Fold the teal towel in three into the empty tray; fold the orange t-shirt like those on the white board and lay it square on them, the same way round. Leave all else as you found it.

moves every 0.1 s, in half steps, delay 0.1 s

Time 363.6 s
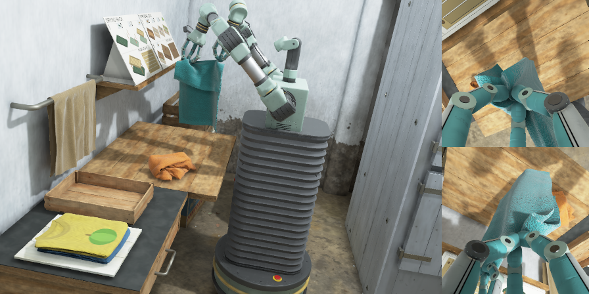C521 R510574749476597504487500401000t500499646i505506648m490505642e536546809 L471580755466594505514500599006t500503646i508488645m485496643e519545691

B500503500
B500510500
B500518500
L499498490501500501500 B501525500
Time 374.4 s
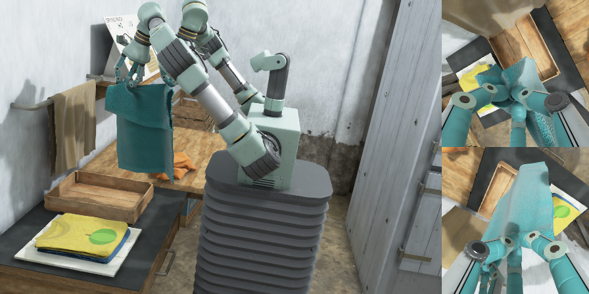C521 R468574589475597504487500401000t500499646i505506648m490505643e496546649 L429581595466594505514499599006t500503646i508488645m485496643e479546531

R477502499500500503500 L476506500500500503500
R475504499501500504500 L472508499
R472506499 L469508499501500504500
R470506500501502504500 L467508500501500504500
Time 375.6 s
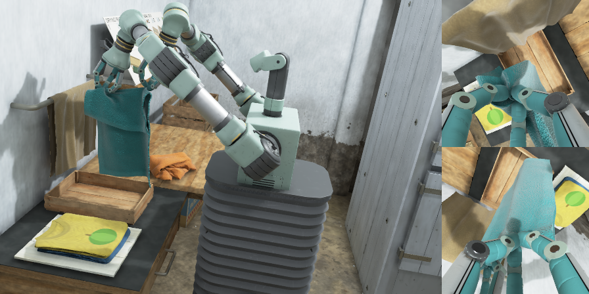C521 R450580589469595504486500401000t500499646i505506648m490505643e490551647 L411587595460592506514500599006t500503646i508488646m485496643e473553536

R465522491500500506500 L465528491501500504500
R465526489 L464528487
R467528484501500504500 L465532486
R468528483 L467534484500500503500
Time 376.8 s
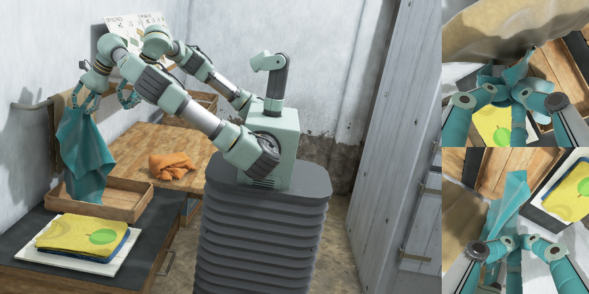C521 R434597581463593506486500401000t500499645i502509648m491503641e480564640 L395607587457590506514500599006t500503646i508488646m485496643e464566528

R498526477t500522483 L498526477
R498520477 L498520477
R498516477t500519485i473477473m517492488 L500516476
R498512477t500513490i480482481m510496493 L500512476
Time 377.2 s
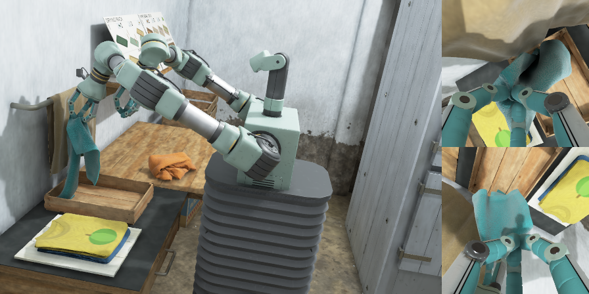C521 R433603577463593506486500401000t500499645i502508648m491503641e479567636 L394612583457590506514500599006t500503646i508488646m485496643e463568523

R500510476t500507494i487487489m503501498 L500510476
R500506476t500500499i496492496m495506503 L498506474
R500504479t500499500i498494498m493507504 L501506477
R501502480t500500499i497495497 L501502480
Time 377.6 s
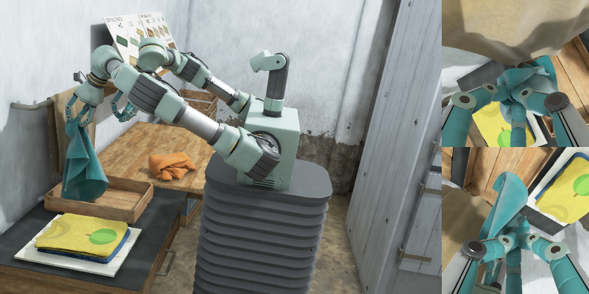C521 R432605573463593506486500401000t500497645i503507647m489504642e478568633 L393614579457590506514500599006t500503646i508488646m485496643e463569520

R501500486t500497500i501499500m496503503 L502500485
R503500489m499501502 L502498490
Rm501500501 L503498494
R503498500m503499500
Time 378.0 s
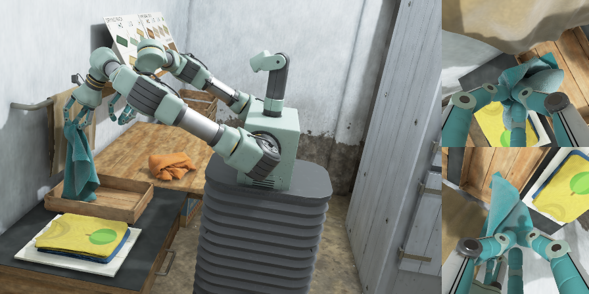C521 R432605570463593506486500401007t500493646i506506648m483510646e478568630 L393615575457590506514500599006t500503646i508488646m485496643e463569517

Rm503498500
Ri499499499m503498500
Rt500496500m503498500
Rm503498500 L503496500
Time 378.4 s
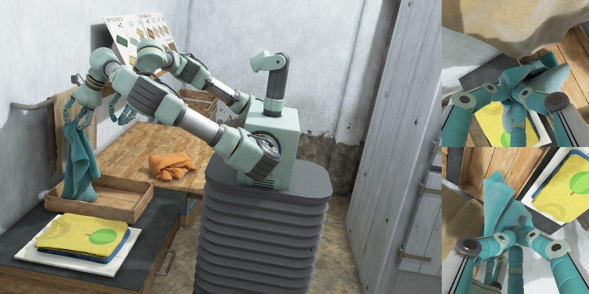C521 R432605569463593505486500401005t500492646i506506648m487508646e478569629 L393615575457590506514500599006t500503646i508488646m485496643e463569516

Ri499499499m503498500
Rt500497501i499498500m504498501
Rm504498500 L503496503
R504498504m504497500
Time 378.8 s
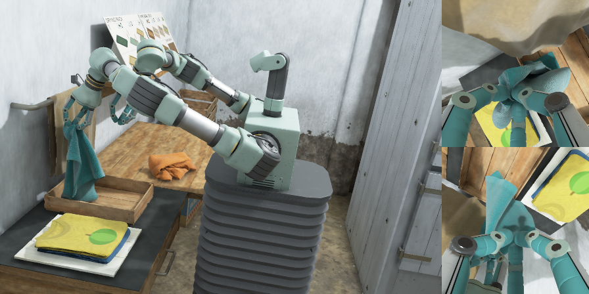C521 R432605569463593505486500401004t500487646i505504647m490506647e478569629 L393615575457590506514500599006t500503646i508488646m485496643e463569516

Rt500499500m506497499
Rt500504498i493496496m507496496 L504496502
Rt500515492i480490486m518490487
Rt500523486i470485474m528485476
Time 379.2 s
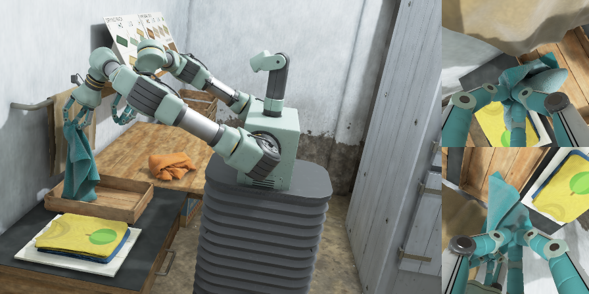C521 R432606570463593505486500401000t500489646i505502647m493503647e478569630 L393615575457590506514500599006t500503646i508488646m485496643e463569516

Rt500520488i471486475m527486477
Rt500512493i479489484m519490486
Rt500505497i487494491m511495492
Rt500498500i495498497m502499498
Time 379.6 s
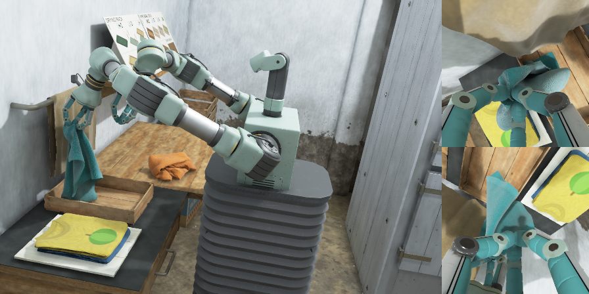C521 R432606569463593505486500401000t500492644i504501646m494502646e478569630 L393615575457590506514500599006t500503646i508488646m485496643e463569516

Rt500497500i497499498m501500499
Ri497499498m501500499
hold
Rt500507497i488494492m511495493
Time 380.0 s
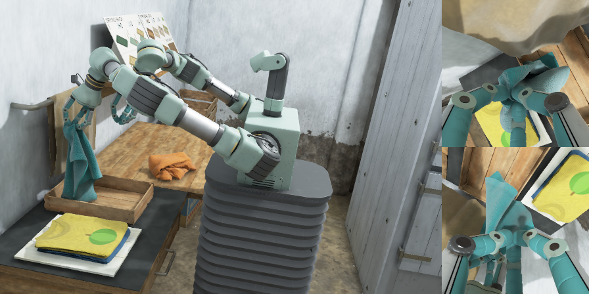C521 R432606570463593505486500401001t500488645i505501646m492502646e478569630 L393615575457590506514500599006t500503646i508488646m485496643e463569516

Rt500517491i477488481m522488483
Rt500521487i472485474m527486476
Rt500513492i479489483m519490485
Rt500506496i487493490m511495492
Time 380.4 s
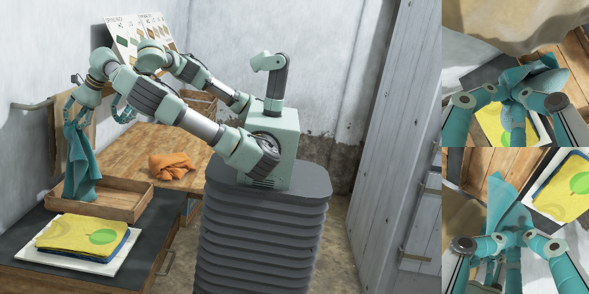C521 R432606569463593505486500401000t500491643i504501645m494501644e478569630 L393615575457590506514500599006t500503646i508488646m485496643e463569516

Rt500499500i496497497m503499498
Rt500497501i500500499m499501500
Rt500497501m499501500
hold
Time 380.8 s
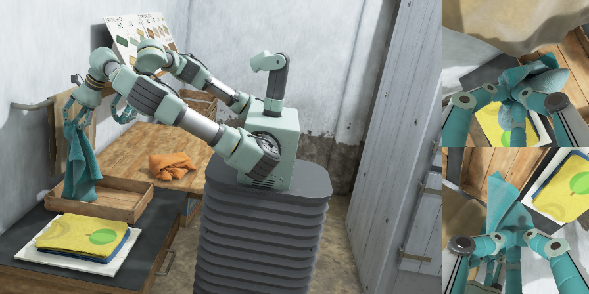C521 R432606569463593505486500401000t500489644i505501645m492501644e478569630 L393615575457590506514500599006t500503646i508488646m485496643e463569516

Rt500506496i490494493m509495494
Rt500517490i479488482m520489484
Rt500521486i474485475m525486477
Rt500514492i481489484m518491486
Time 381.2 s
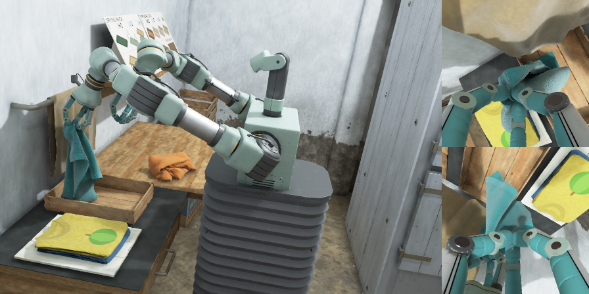C521 R432606569463593505486500401000t500490643i504500644m493500642e478569630 L393615575457590506514500599006t500503646i508488646m485496643e463569516

Rt500509495i486492489m512494491
R506498503t500500499i496499496m503499497 L503494503
R507498505t500481502i518511503m482510503 L503492503
R511498506500500503500t500472503i531519504m467519504 L504486504
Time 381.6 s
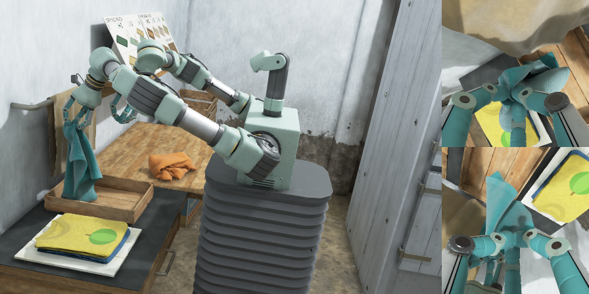C521 R432606569463593506486500401000t500490643i504500643m493500642e478569630 L393615575457590506514500599006t500503646i508488646m485496643e463569517

R514498509t500470503i534520504m469520504 L505482506
R519500512500500506500t500482501i522514501m481513502 L508476509
R525502515501500507500t500493500i509506499m493506500e493510522 L509472510
R528504518501500510500m499502500 L509466510500500497500
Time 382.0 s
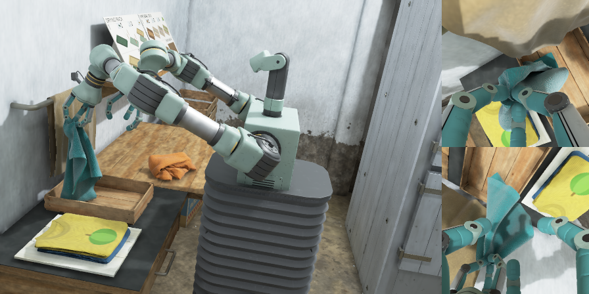C521 R434606571461592506486500401070t500457646i537521647m462519647e478569633 L393612576457590506514500599006t500503646i508488646m485496643e463567518

R529504520501500510500m501501500 L511462512
R532506520501500510500t500501500i499500500 L512460513
R533506521502500509500m502500500 L514458515
R536508521501500510500 L515456516
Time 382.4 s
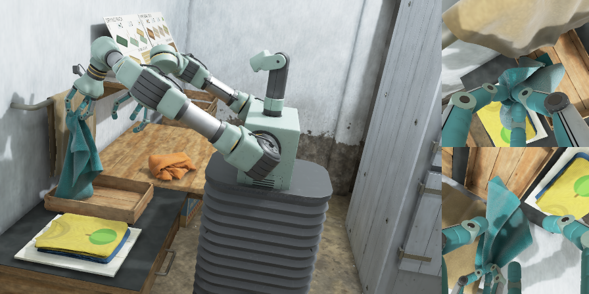C521 R438607574456590506486500401071t500457646i538521647m462521646e477569637 L394606577458591506514500599006t500503646i508488646m485496643e465565520

R536510524501500510500i499500500 L516456518499500499500
R537512526502500511500 L519456518
R538514527502500511500t500501501m501500500 L520456519500500497500
R538516527502500514500i499499500 L522456521
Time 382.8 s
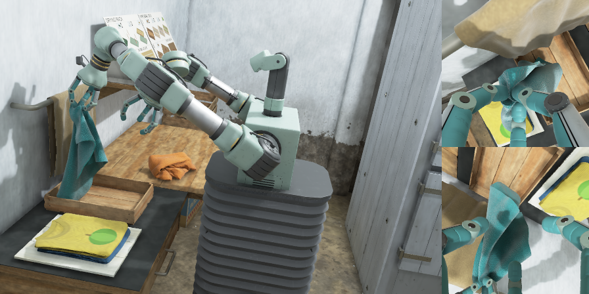C521 R445609578449586507486500401069t500458646i537521647m463521647e478569643 L397598580459591506514500599006t500503646i508488646m485496643e467560526

R537516526502500514500m501500500 L523458522500500497500
R536518524504500516500 L526458522
R536520524502500517500 L526460522499500496500
R536522524503500519500 L529460523
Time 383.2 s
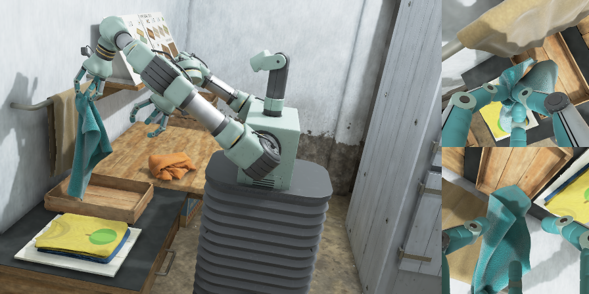C521 R450612582443581508486500401068t500459647i536521647m464521647e478570646 L400592584460592506514500599006t500503646i508488646m485496643e469557530

R534522526503500519500 L532462523499500496500
R533524524503500519500 L534466523
R532524523502500517500 L534468523500500497500
R529526520502500517500 L534470523500500497500
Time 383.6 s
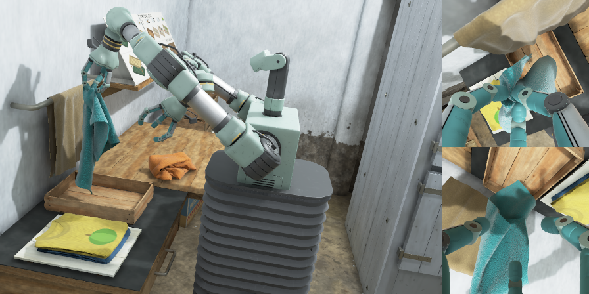C521 R456616587433574510486500401068t500459647i536521647m464521647e479569648 L405585588462593505514500599006t500503646i508488646m485496643e472553535

R528524518502500517500 L533472521
R523524517502500514500 L533474521500500497500
R523522517501500513500 L532476520500500497500
R519522515502502511500 L530480518
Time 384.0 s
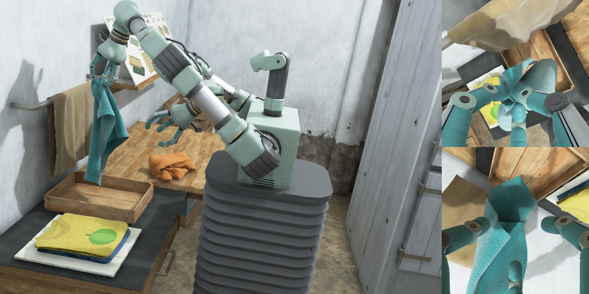C521 R460621590426566510487500401068t500459647i536521647m464521647e479568647 L411580592464593505514500599006t500503646i508488646m485496643e475550539

R518520514502500511500 L528482515499500499500
R515516511501500510500 L525486512
R512514508501500507500 L519488509500500497500
R510510505500500506500 L515492508
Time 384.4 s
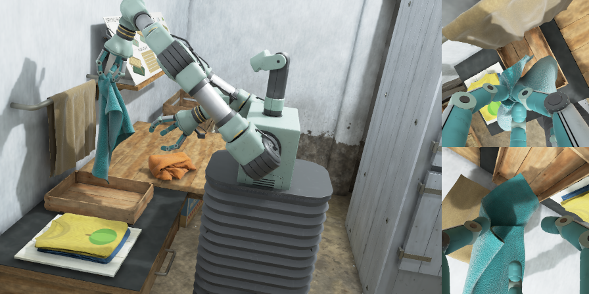C521 R463625593421561511486500401068t500459647i536521647m464521647e479568645 L415577595465594505514500599006t500503646i508488646m485496643e478548541

R508506503501500504500 L511492506
hold
R503498500 L506496500
hold
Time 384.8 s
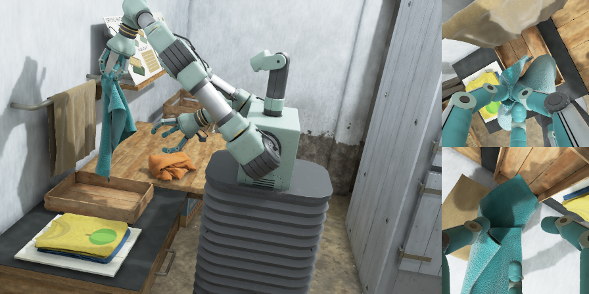C521 R464627594419558511486500401068t500459647i536521647m464521647e479567643 L417576596466594505514500599006t500503646i508488646m485496643e479548543

hold
hold
hold
hold
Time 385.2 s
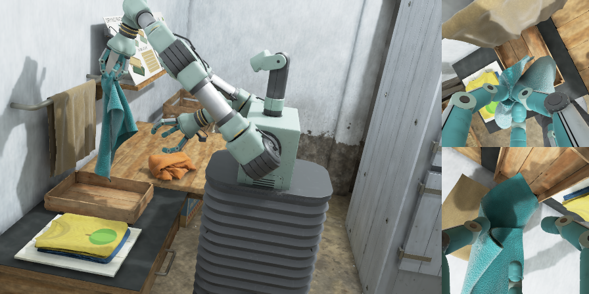C521 R464627594419558511486500401068t500459647i536521647m464521647e479568643 L417576596466594505514500599006t500503646i508488646m485496643e479548543

L504498499
R503498497 L506500497
hold
hold
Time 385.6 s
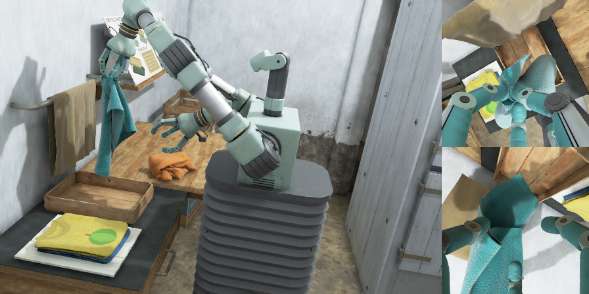C521 R464627594419558511486500401068t500459647i536521647m464521647e479568643 L417577596466594505514500599006t500503646i508488646m485496643e478548542

hold
hold
hold
hold
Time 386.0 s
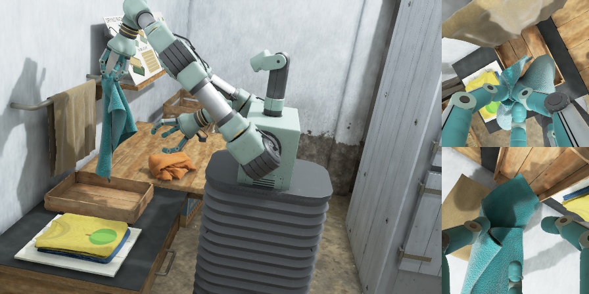C521 R464627593419558511486500401068t500459647i536521647m464521647e479568643 L417577596466594505514500599006t500503646i508488646m485496643e478548542

hold
hold
hold
hold
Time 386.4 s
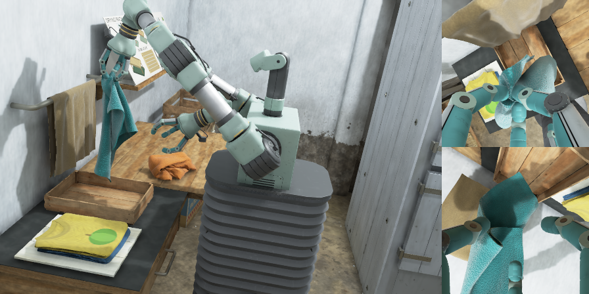C521 R464627593419558511486500401068t500459647i536521647m464521647e479568643 L417577596466594505514500599006t500503646i508488646m485496643e478548542

hold
hold
hold
hold
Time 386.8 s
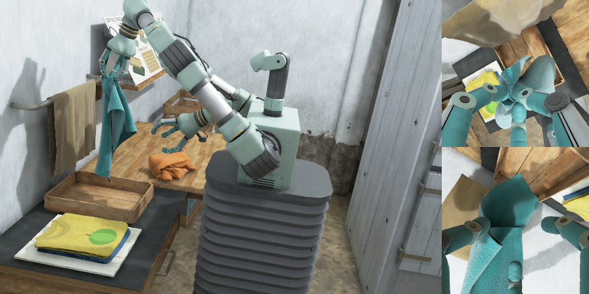C521 R464627593419558511486500401068t500459647i536521647m464521647e479568643 L417577596466594505514500599006t500503646i508488646m485496643e478548542

hold
hold
hold
hold
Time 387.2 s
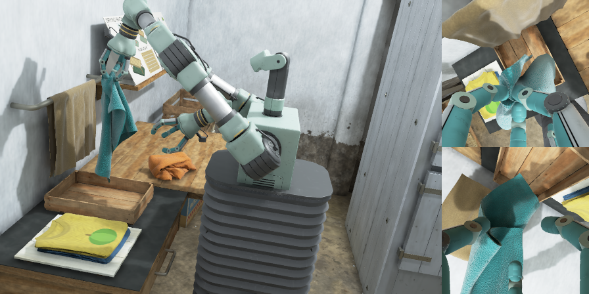C521 R464627593419558511486500401068t500459647i536521647m464521647e479568643 L417577596466594505514500599006t500503646i508488646m485496643e478548542

hold
hold
hold
hold
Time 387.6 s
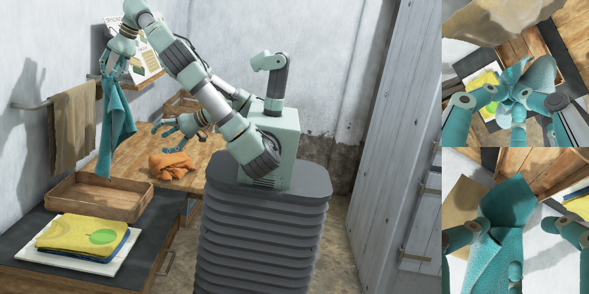C521 R464627593419558511486500401068t500459647i536521647m464521647e479568643 L417577596466594505514500599006t500503646i508488646m485496643e478548542

hold
hold
hold
hold
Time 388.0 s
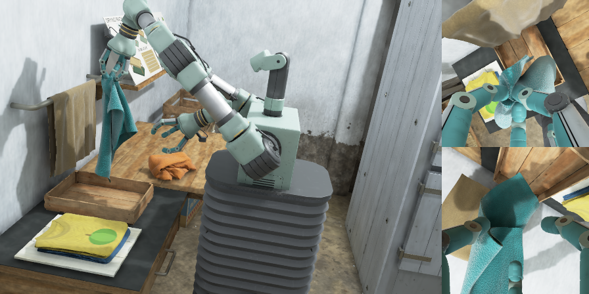C521 R464627593419558511486500401068t500459647i536521647m464521647e479568643 L417577596466594505514500599006t500503646i508488646m485496643e478548542

hold
hold
hold
hold
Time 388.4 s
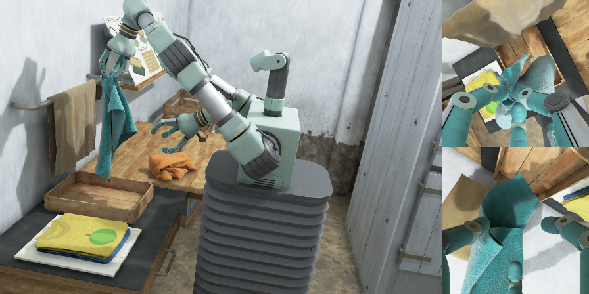C521 R464627593419558511486500401068t500459647i536521647m464521647e479568643 L417577596466594505514500599006t500503646i508488646m485496643e478548542

hold
hold
hold
hold
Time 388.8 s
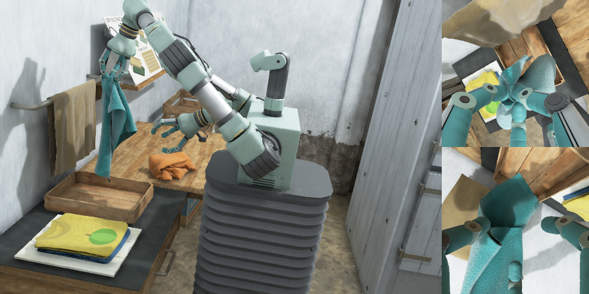C521 R464627593419558511486500401068t500459647i536521647m464521647e479568643 L417577596466594505514500599006t500503646i508488646m485496643e478548542

hold
hold
hold
hold
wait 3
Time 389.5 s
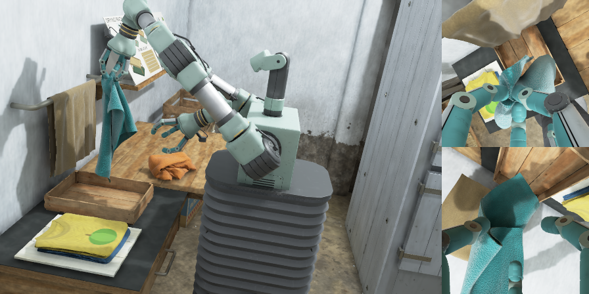C521 R464627593419558511486500401068t500459647i536521647m464521647e479568643 L417577596466594505514500599006t500503646i508488646m485496643e478548542

hold
hold
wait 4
Rt500505500i496498500m504498500 L503498500500498500500
R501496501 L503498500500496500500
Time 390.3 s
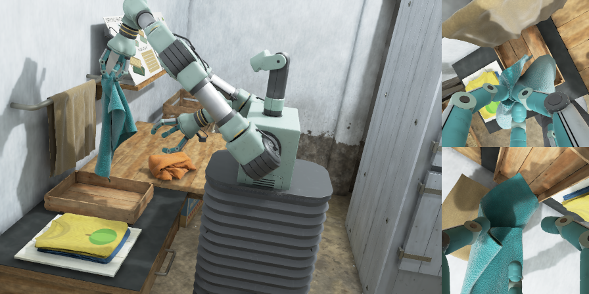C521 R464627593419558511486500401067t500459647i536521647m464521647e479568643 L417577596466594505514500599006t500503646i508488646m485496643e478548542

R501494504501498499500i496498500m504498500 L503498497501492501500
R501492507501496499500t500505499i494496499m506496499 L504498496503490500500
R500492508503494500500t500501500i498499500m502499500 L503498494503486500500
R498490510503492500500 L503498494504482499500
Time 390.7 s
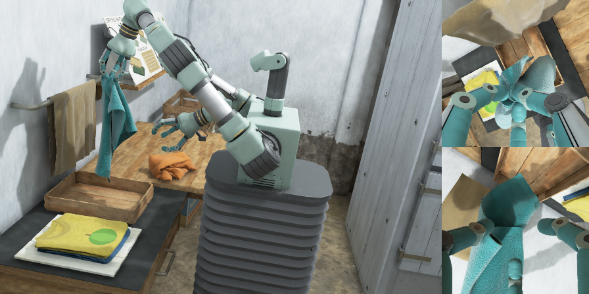C521 R464626594420559511487501401057t500464647i532518647m468518646e479567644 L417577596466594504510499599006t500503646i508488646m485496643e478547542

R498488513504490499500 L505498493506478500500
R497486514504490499500t500499500 L505498493506476500500
R496486517504488499500 L505498493506472500500
R495484515504488499500 L503500492506470500500
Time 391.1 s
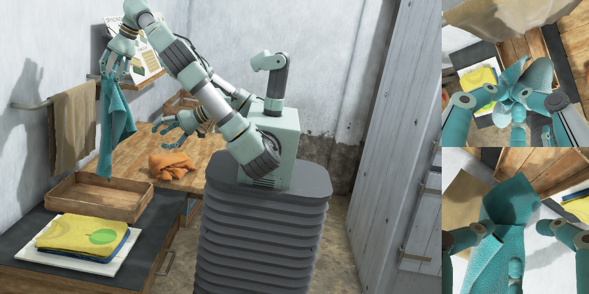C521 R463625596420559507493503400055t500464647i531518647m469518647e480567649 L417577595466594503498496600006t500503646i508488646m485496643e479547541

R494482517504486499500 L505500490508466500500
R491480517504486499500 L505500490508466500500
R491478519506486497500 L506500489508464500500
R491478519506484497500 L503500489508462500500
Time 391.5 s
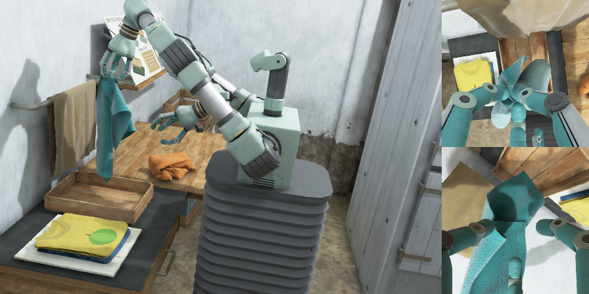C521 R461622599420559502501506400056t500464647i531518647m469518647e481568658 L417577593465594500478491597006t500503646i509488646m485496643e479547541

R491478519506484497500 L503500489510460499500
R488478519506484497500 L503500489510460499500
R486476518506484497500 L505500487510458499500
R484474518506482497500 L505500487510458502500
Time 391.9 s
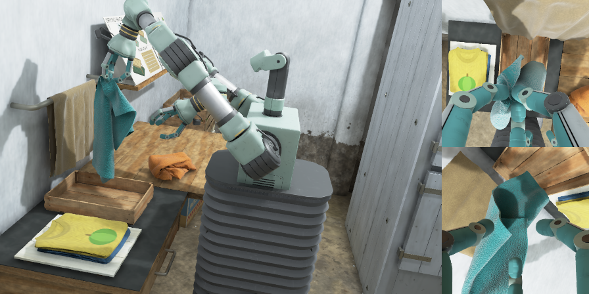C521 R459619603421561497511509401056t500464647i531518647m469518647e484570669 L418578592466594497455486588006t500504646i509489646m485496643e479547541

R485474516504484502500 L505500487510458502500
R484474518503484506500 L505500487508458500500
R485474516501486507500 L503500486510458499500
R482472516501486507500 L503498486510458499500
